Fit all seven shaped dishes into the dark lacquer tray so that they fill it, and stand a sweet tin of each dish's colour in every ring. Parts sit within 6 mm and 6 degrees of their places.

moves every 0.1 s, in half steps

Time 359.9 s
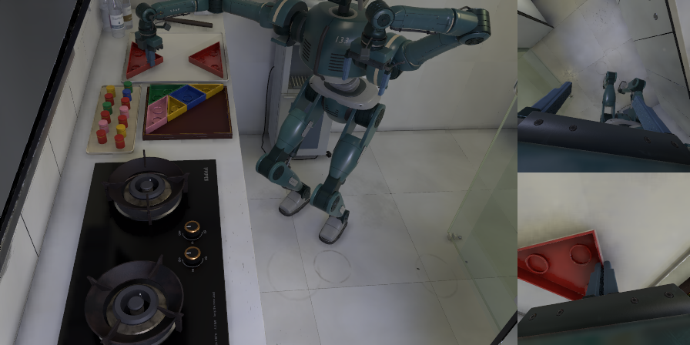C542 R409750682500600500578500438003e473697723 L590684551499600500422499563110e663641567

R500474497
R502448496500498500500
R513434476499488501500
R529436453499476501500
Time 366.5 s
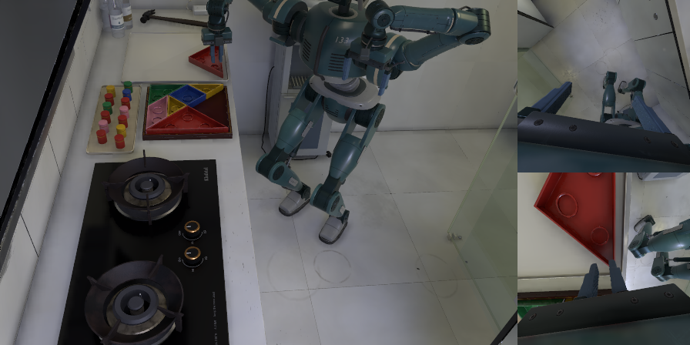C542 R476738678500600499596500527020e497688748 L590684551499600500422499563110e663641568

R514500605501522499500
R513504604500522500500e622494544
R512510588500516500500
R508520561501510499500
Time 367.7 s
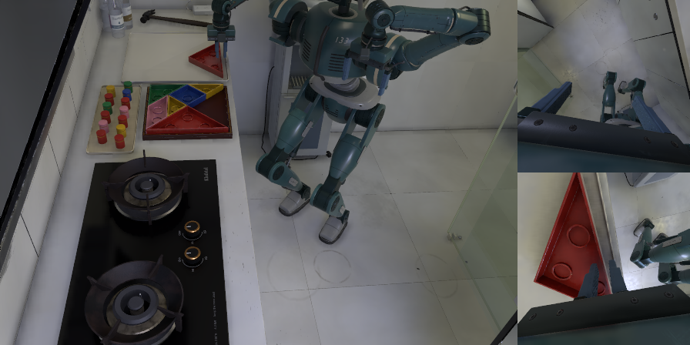C542 R478748701500600499599500511020e527686759 L590684551499600500422499563110e663641568

R500516500
R500506500
hold
R500500500500500500480
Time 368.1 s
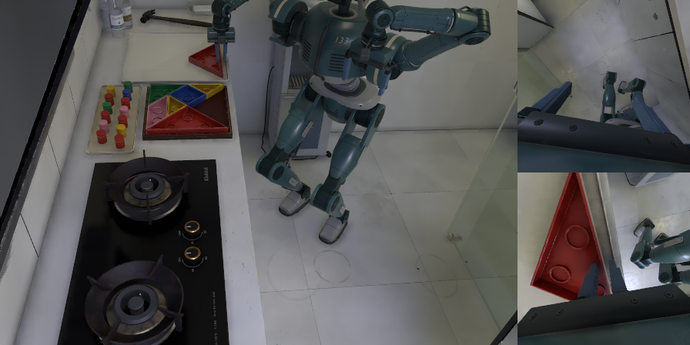C542 R478750701500600499599500511020e527686759 L590684551499600500422499563110e663641568

hold
hold
hold
R500496500
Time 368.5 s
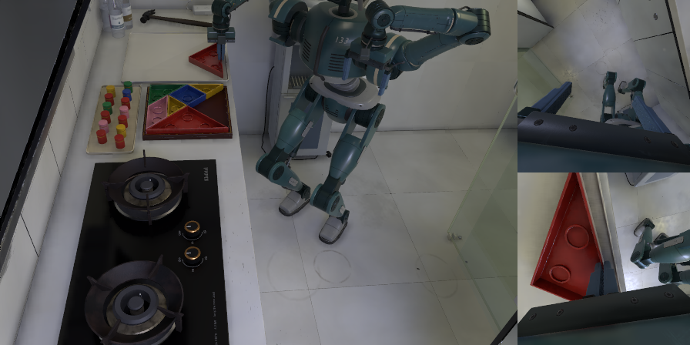C542 R478750701500600499599500511003e527686759 L590684551499600500422499563110e663641568

R500476500e506504503
R500454494e501502501
R502438473e476504495
R501434446
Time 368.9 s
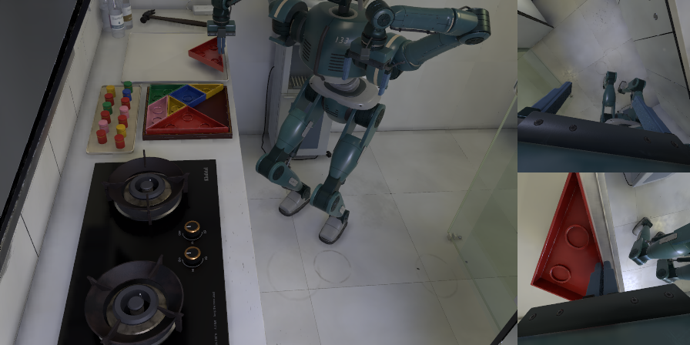C542 R479740697500600499599500511003e525686758 L590684551499600500422499563110e663641568

R502454421
R505480404
R507494394
R507498394
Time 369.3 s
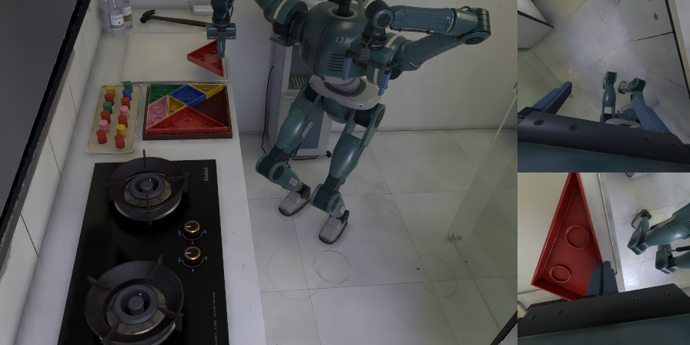C542 R480735677501600500599499512003e503686751 L590684551499600500422500563110e663641568

R507500394
R507500394
R510500394
R513498391
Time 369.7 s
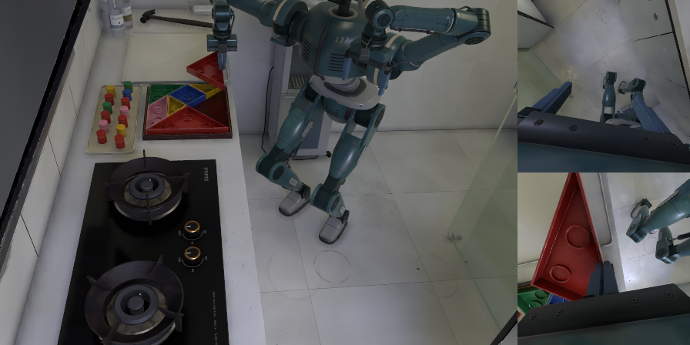C542 R482735657501600500599499511003e478693731 L590684551499600500422500563110e663641568

R511498393
R514498393e437532375
R515498394
R517498393
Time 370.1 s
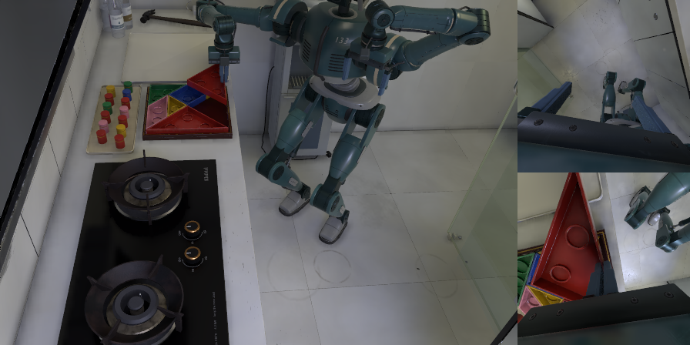C542 R485735631501600500599499511003e464700704 L590684551499600500422500563110e663641568

R518502397
R517506404e488496401
R513512424e496490424
R508516448e500498450
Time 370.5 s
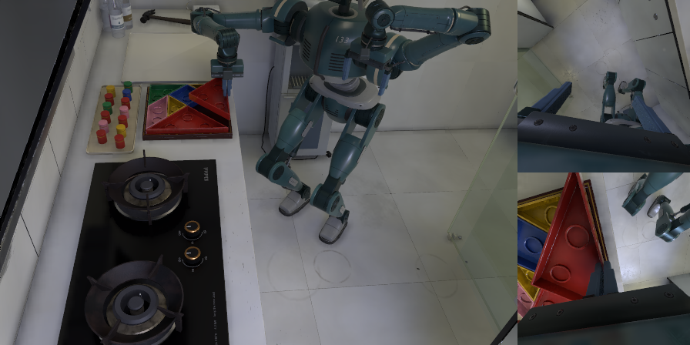C542 R489737612501600500599499511003e462701682 L590684551499600500422499563110e663640568

R503512475499500501500
hold
hold
hold
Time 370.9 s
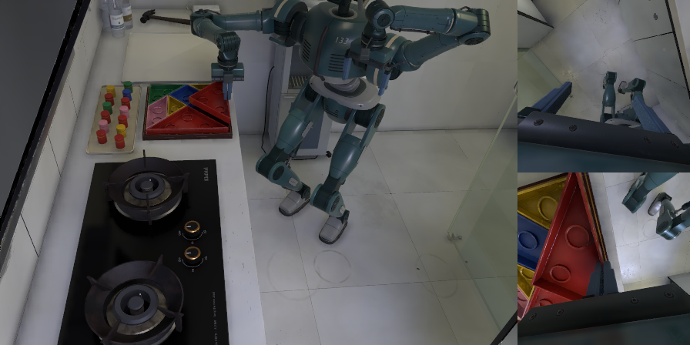C542 R489738610500600499599500511003e462701679 L590684551499600500422499563110e663641568

R500506503
R500514503
R497520503500500503500
R496522501
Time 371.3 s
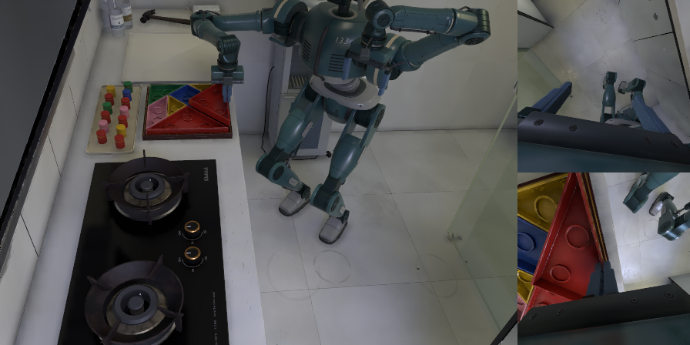C542 R488742611500600499599500511003e462702680 L590684551499600500422499563110e663641568

R494522500
R494522500
R497520500
R500516500
